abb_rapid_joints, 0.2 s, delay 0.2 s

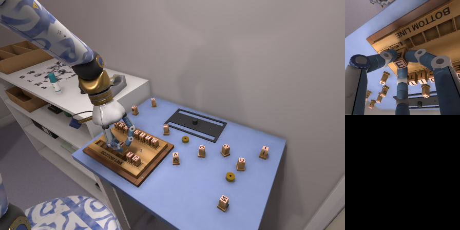R joints -50 20 -23 122 -3 47 -1, 379 135 86, -3 -21 -98, 86 50 -14, 16, tips 0 -18 146, 12 7 145, -15 8 147. Torso joints 512. Base. Camera 131 -263 510, 64 49 -60, 57 -82 -6
MoveAbsJ [-49.6,20.3,-22.5,121.7,-3.2,46.9,-0.6], vmax, fine, tool0;
g_MoveTo 16.3;
Set_thumb [0.0,-17.7,146.4];
Set_index [12.3,6.6,145.1];
Set_middle [-14.6,8.3,146.9];
Set_torso [512.4];
Set_base [0.0,0.0,0.0];

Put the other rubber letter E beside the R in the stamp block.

MoveAbsJ [-50.8,21.6,-24.0,122.6,-1.5,44.5,-1.9], vmax, fine, tool0;
g_MoveTo 1.1;
Set_thumb [0.0,-13.1,144.6];
Set_index [11.1,6.1,144.6];
Set_middle [-10.9,3.6,144.7];
